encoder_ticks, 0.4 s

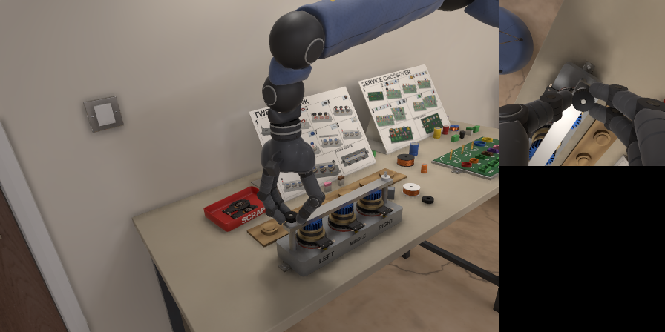R joints 115 6 -104 94 -77 24 161, 715 154 995, 0 0 -100, 95 30 0, 20, tips 0 -23 176, 15 19 177, -15 20 177. Torso joints 581. Base. Camera 296 594 1382, 71 -58 -40, -66 -74 -11
3361,2114,867,3119,1171,2322,3877,20,0,-23,176,15,19,177,-15,20,177,581,0,0,2048

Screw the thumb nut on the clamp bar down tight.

3397,2106,817,3128,1228,2353,3478,34,0,-29,176,15,27,177,-15,28,177,582,0,0,2048
